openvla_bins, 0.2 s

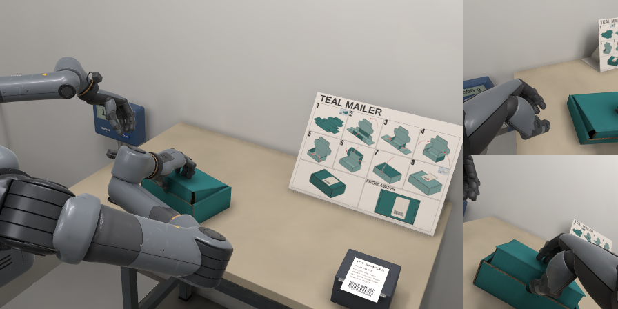R -160 61 1349, 7 60 80, 66 -63 41, 42, tips 16 18 124, 26 74 125, 6 79 126, -15 78 121. L -310 -75 1457, 35 93 13, -46 30 -83, 22, tips 16 -27 124, 25 -66 124, 6 -66 124, -14 -66 121. Base. Camera 801, 5 -88 -48

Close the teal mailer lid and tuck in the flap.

126 129 126 112 121 140 124 129 123 127 129 132 128 128 132 128 128 132 128 128 128 128 128 128 128 58 128 128 128 128 128 128 128 128 128 128 128 128 128 128 128
